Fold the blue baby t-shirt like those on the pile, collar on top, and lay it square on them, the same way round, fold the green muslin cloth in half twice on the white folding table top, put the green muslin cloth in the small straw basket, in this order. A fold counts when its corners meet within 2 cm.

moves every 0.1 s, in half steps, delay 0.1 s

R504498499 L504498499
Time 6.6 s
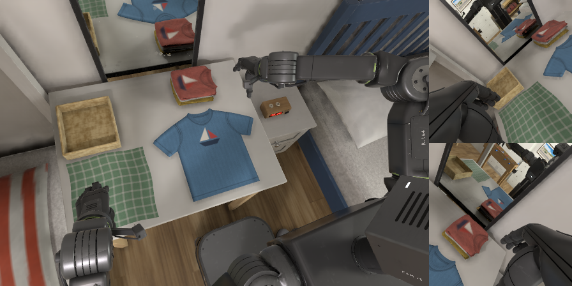C565 R543658372500600500464500593081t513490603i518589604m503590605r489590602l476588586e627605342 L460662276500600500536500407081t513510603i518411604m503410605r489410602l476412586e481652189

B495500500
B482500500
B466500500
R507492486 B457500500
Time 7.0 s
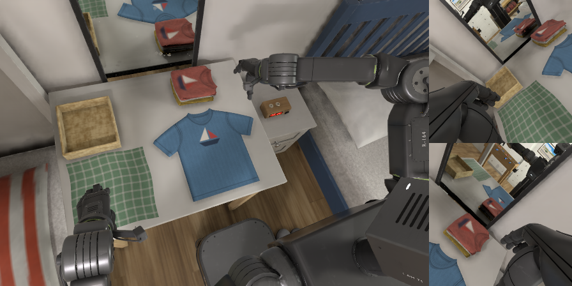C565 R544659369501600499464501593081t513490603i518589604m503590605r489590602l476588586e629605339 L461662274500600499536499407081t513510603i518411604m503410605r489410602l476412586e482652186

B458500500
B468500500
B484500500
hold
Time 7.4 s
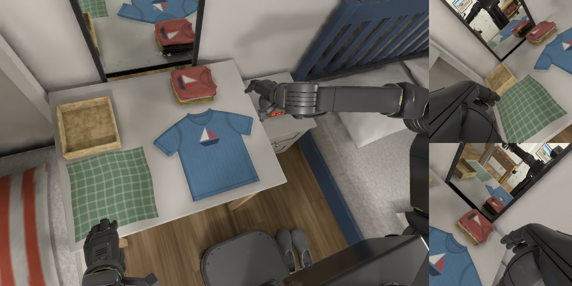C565 R551656351500600501464499593081t513490603i518589604m503590605r489590602l476588586e634605324 L468661255500600501536501407081t513510603i518411604m503410605r489410602l476412586e488652171

L495504515
hold
hold
hold
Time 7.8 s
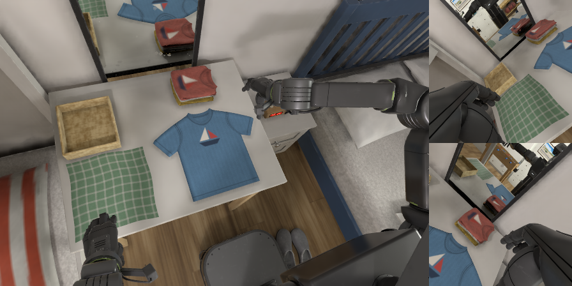C565 R550658355500600499464501593081t513490603i518589604m503590605r489590602l476588586e634605324 L466662259500600500536499407081t513510603i518411604m503410605r489410602l476412586e488651171

hold
hold
hold
Lm500501500
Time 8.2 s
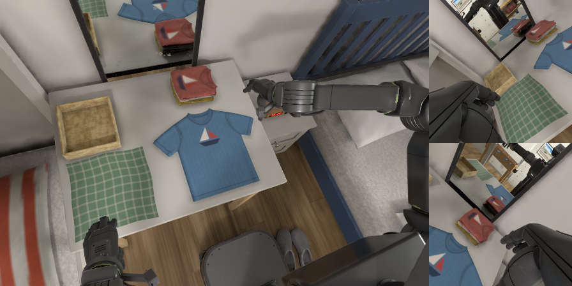C565 R550658353500600500464500593081t513490603i518589604m503590605r489590602l476588586e635605323 L467662257500600500536500407081t513510603i518411604m503410605r489410602l476412586e488652170

Li498500500m500513500r500507501l500501501
Li497500500m500540488r500532497l501517506
Li496500500m501547471r501553476l505544499
Li497500500m502536460r502547460l506553476
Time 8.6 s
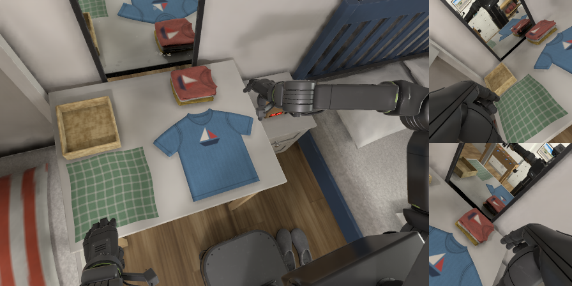C565 R550658353500600500464500593081t513490603i518589604m503590605r489590602l476588586e635605323 L467662257500600500536500407073t513510603i516411604m503438601r489430602l477422590e488652170

Lm502516469r501524458l504536460
Li499500500
R503498497 Lm500501495r500500493l500499485
Lr501500498l500500496
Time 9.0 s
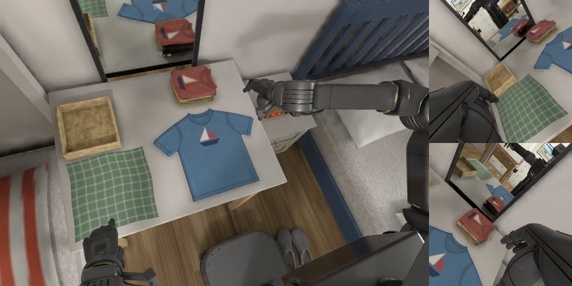C565 R550658353500600500464500593081t513490603i518589604m503590605r489590602l476588586e635605323 L467662258500600500536500407061t513511603i513411604m505463564r491466557l482467553e488652170

Rm500499500 Lm500500499r501500498l501500498
Ri498500500m500487500r500493501l500499501 Lr500500498
Ri497500500m500460488r500468497l501483506
Ri496500500m501453471r501447476l505456499 Ll500500499
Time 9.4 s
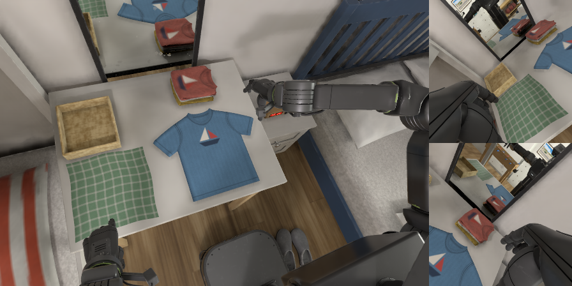C565 R550658353500600500464500593081t513490603i517589604m503587605r489589602l476588586e635605323 L467662258500600500536500407061t513511603i513411604m505463563r492466556l482467551e488652170

Ri497500500m502464460r502454458l506447476
Rm502484468r501476461l504464460
Ri499500500r500496477l502487468
Rr500499494l500499486
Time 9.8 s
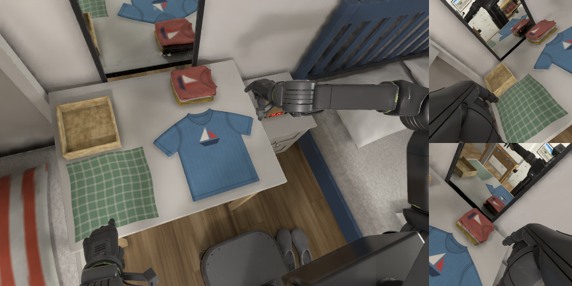C565 R550658353500600500464500593061t513490603i513589604m505537565r491534562l482532560e635605323 L467662258500600500536500407061t513511603i513411604m505463563r491467556l482467550e488652170

Rr501500498
R504500499t500505501i500495501r501500497l500501496 L502504502502500502500t500495501i500505501
R504504501t500511501i500489501 L500514508504500501500t500489501i500511501e500514502
R503510505t500512501i500489501r500500497 L498532517509500502500t500488501i500511501e504528501
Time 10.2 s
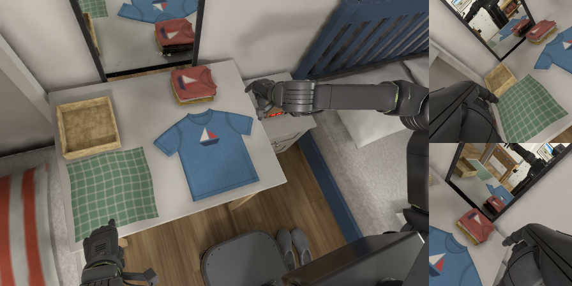C565 R550658353500600500464500593056t513492604i513586605m505537562r492534557l482532551e635605323 L467662258500600501536501407057t513508604i513414605m505463563r491467556l482467550e488652170

R504516509500498500500t500513500i500488500 L496548528512500506500t500487500i500512500e505540505
R505524513t500512500i500487500 L499566539516500507500t500488500i500513500e509546504
R508532517500496500500t500505500i500497500 L501582551520500508500t500495500i500503500e513558503
R509538521500496502500t500512499i500488499m500500499r500500499 L509594557523500509500t500488499i500512499m500500499r500499499l500500499e517572511
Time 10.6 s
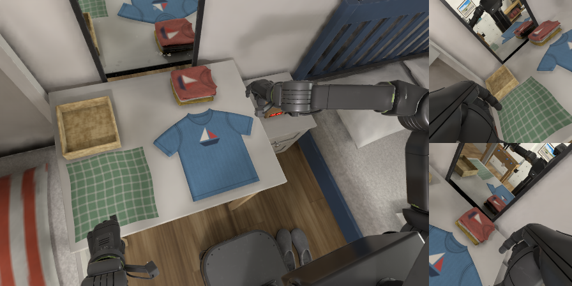C565 R551661355500600500463500593033t513508604i513570605m505537562r492534555l482533550e635606324 L466671263497600507536508407033t513492604i513430605m505463563r491467556l482467550e489657171

R512544524500496502500t500501500i500498500m499500500r500500501 L517598564523500509500t500499500i500502500m500501500l501500500e516572515
R512548526500496502500t500503500i500496500m499500500r500500501 L529600565523500509500t500497500i500504500m500501500l501500500
R515554529500494500500t501510499i501489499m500500499r500500499 L539598563520500508500t501490499i501511499m500500499
R517560531500494500500t502525495i503475494m501500497r500500497l500500498 L552592558t502475495i503525494m500500497r500500498l500500498
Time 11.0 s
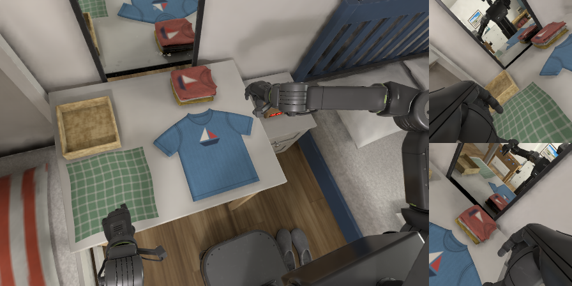C565 R552669359500600500461500592026t513512604i513565605m505537562r492534556l482533550e636610326 L468688274493598519535520409026t513488604i513435605m505464562r491466555l483467550e491668173

R520564534500494500500t500499500i500502500m500500501r500500499l500500501 L569584552509502504500t500501500i500498500m500499500r500500501l500500501
R522564536r500500501l500500501 L585574548505504503500r500500501l500500501
R522564536502496500500i498516503m500500502 L597562548502506502500i498484503m500500502
R524560534502496500500 L605550546500508502500
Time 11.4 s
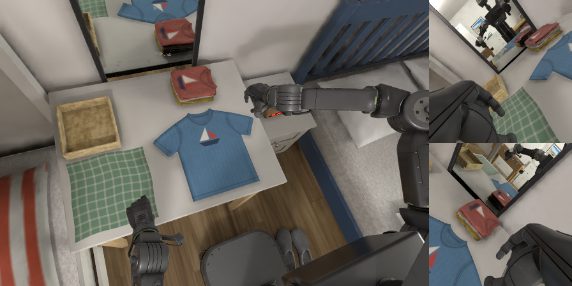C565 R555679365500600499458501591020t513517604i514562605m505536562r492534555l482533550e637616329 L478702284490597524534526409020t513483604i513438605m505463562r491466556l482467550e491672176

R524558532 L609542545500508502500
R523556530500496502500 L611538545500508502500
R522556526500494502500 L613534544500508502500
R524556525 L615530546500510500500e518576578
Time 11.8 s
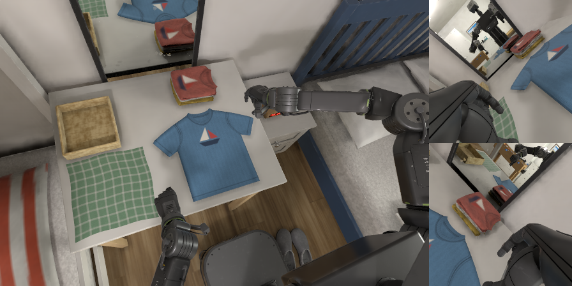C565 R558689371500600500456500590025t513513604i513565606m505537562r492534555l482533550e639622331 L496710292490597524530526408026t513487604i513435605m505464562r491466556l482467550e489679185

R526560523500494500500 L615526548498510500500e527582584
R526560523500492500500 L614522550496510499500
R525562519500490500500 L614518552491512498500
R522558517500492500500 L608514549491510498500
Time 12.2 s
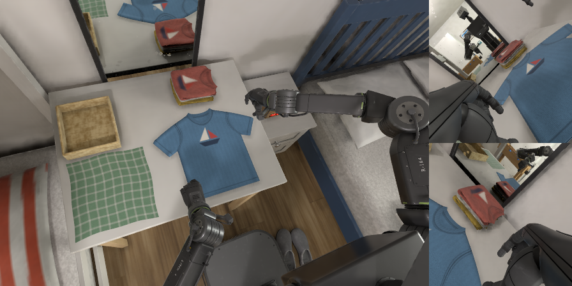C565 R562700375500600500452500588026t513513604i513565606m505537562r492534555l482533550e641629332 L514714300491597523525524406026t513487604i513435605m505464562r491466556l482467550e493692199

R520548514500494502500 L594512542491510498500
R517540511500494502500 L582508537491508498500e533532581
R514534507 L577506532493508495500e456462604
R509532504502496500500 L570506527493506495500e397390632
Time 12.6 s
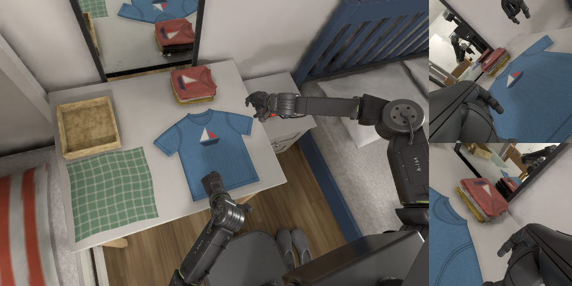C565 R565708378500600500449500586026t513513604i513565606m505537562r492534555l482533550e642634333 L530717308493598518520519404026t513487604i513435605m505464562r491466556l482467550e501703214

R507528505500496500500 L558510522491502498500e379344653
R505528503 L545514517491498498500e413338651
R509526502500498500500 L547514518491498496500e455352647
R508532500 L567516524488498494500e501366658
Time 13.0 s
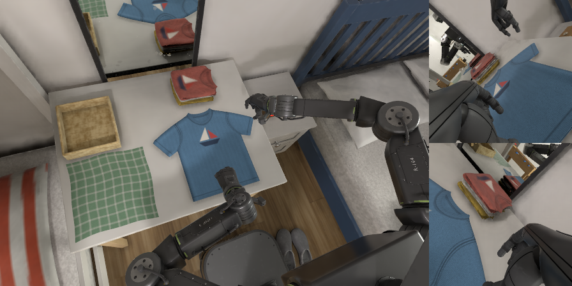C565 R566713379500600500447500585026t513513604i513565606m505537562r492534555l482533550e642637333 L541719312494599514518515403026t513487604i513435605m505464562r491466556l482467550e486684237

R511540502502498500500 L587520532487500495500e541388663
R509544502500498500500 L601522539485500495500e572416654
R509544502 L605524540485500495500e588452628
R506538501500498500500 L598520535487500495500e589464603
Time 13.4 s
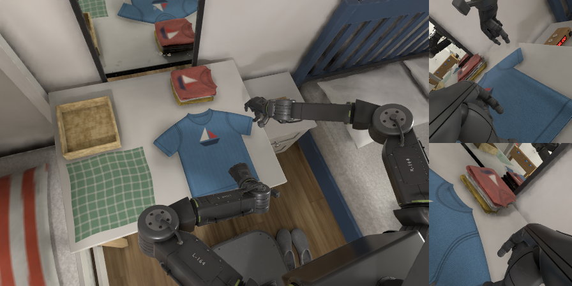C565 R567720380500600500446500584026t513513604i513565606m505537562r492534555l482533550e642641333 L556722318497600508519508402026t513487604i513435605m505464562r491466556l482467550e489665264

R504530499 L586518528489500496500e582468582
R502522498 L566512522491500496500e570464564
R502514498 L548510514e551468546
R502508498 L528504508e530478526
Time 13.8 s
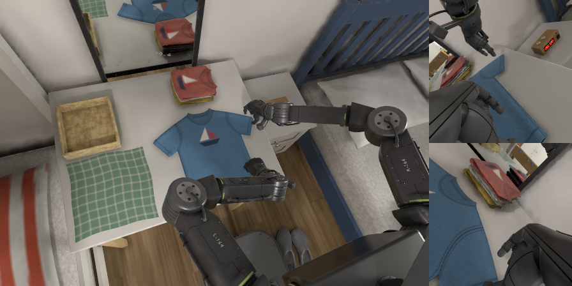C565 R568725380500600500445500584026t513513604i513565606m505537562r492534555l482533550e641644333 L570726323499600501519501402026t513487604i513435605m505464562r491466556l482467550e503659279

hold
hold
hold
hold
hold
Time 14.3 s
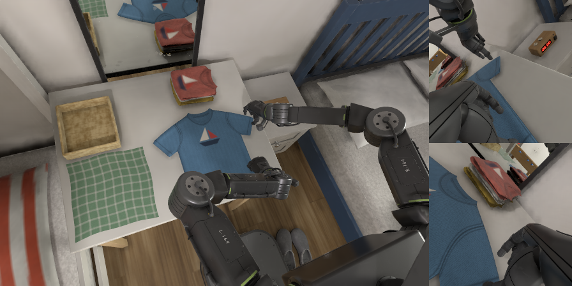C565 R568726380500600500445500584026t513513604i513565606m505537562r492534555l482533550e641645333 L572726324500600500519500402026t513487604i513435605m505464562r491466556l482467550e507656283

hold
R501496496 L501498496
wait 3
L500500498
R500504498 L500504500e503496503
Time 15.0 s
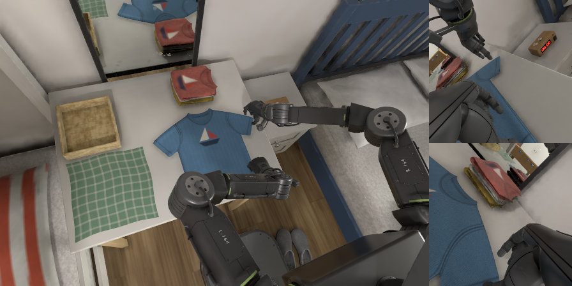C565 R568726380500600500445500584026t513513604i513565606m505537562r492534555l482533550e641645333 L572726324500600500519500402026t513487604i513435605m505464562r491466556l482467550e507656283

R500510498502500502500 L500510500500498500500e508494506
R500518498 L500516502502496500500e512492509
R500522500 L500522502502494502500e514498509
R500526502502500502500 L500526502502492502500e516508507
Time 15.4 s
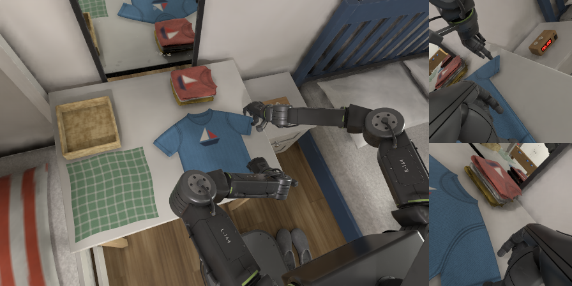C565 R568728380500600501445499584026t513513604i513565606m505537562r492534555l482533550e641646333 L572728324500600501521501402026t513487604i513435605m505464562r491466556l482467550e508656284

R500526502 L498528502502492502500e515516505
R500524500504500501500 L498524502502492502500
R500518500 L500518502
hold
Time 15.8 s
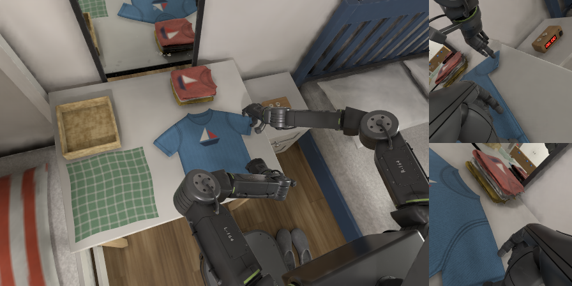C565 R568732381499600502445498584026t513513604i513565606m505537562r492534555l482533550e640649333 L572733325499600502525502403026t513487604i513435605m505464562r491466556l482467550e511657285

hold
L500500498
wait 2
L500500498
R500502498 L500502498
L500504498
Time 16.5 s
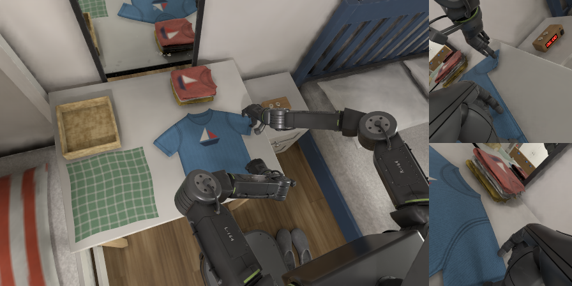C565 R568733381499600503445497584026t513513604i513565606m505537562r492534555l482533550e639651333 L572733325499600502526502403026t513487604i513435605m505464562r491466556l482467550e511659285

R501504496 L500504498
R501504496 L500504498
R502506498 L500504498
R500506498 L500506498t500499500
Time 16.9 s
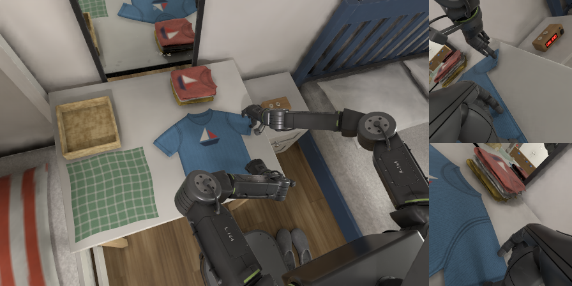C565 R568734381499600503445497584026t513513604i513565606m505537562r492534555l482533550e639651333 L572734325499600502526502403026t513487604i513435605m505464562r491466556l482467550e512659285

R500506498 L500506498
Rt500501500
hold
hold
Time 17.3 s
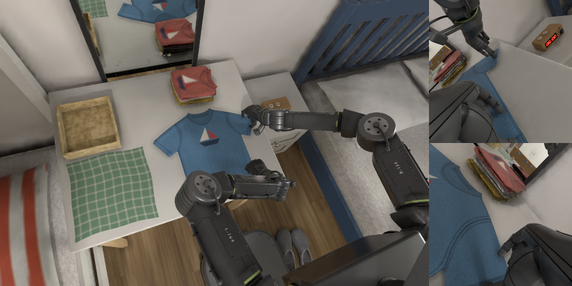C565 R568735381499600503445497584025t512513604i513565606m505537562r492534555l482533550e639652332 L572734325499600502526502403025t513487604i513435605m505464562r491466556l482467550e512659285

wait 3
Lt500500501
hold
Rt501501501
hold
R502506498t501505501i500495500 L498504500t500495500i500505500
R503506495t500505500 L498504502
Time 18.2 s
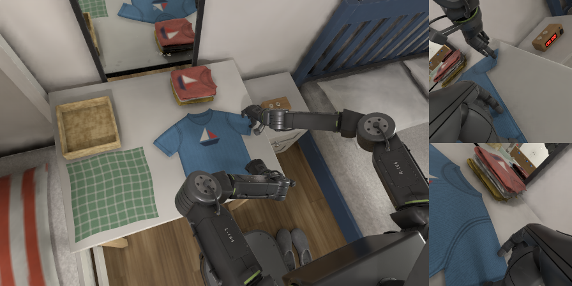C565 R568734381499600502445498584025t512513605i513565606m505537562r492534555l482533550e639652332 L572734325499600502526502403025t513487605i513435605m505464562r491466556l482467550e512659285

R505506495t500506500i499495500 L497504505t500495500i500505500
R505504495t501506500i500494500 L497504507t500494500i500506500
R505504495t501506500i500494500 L497504507
R505504493t500506500i500494500 L497504507t501494500i500506500
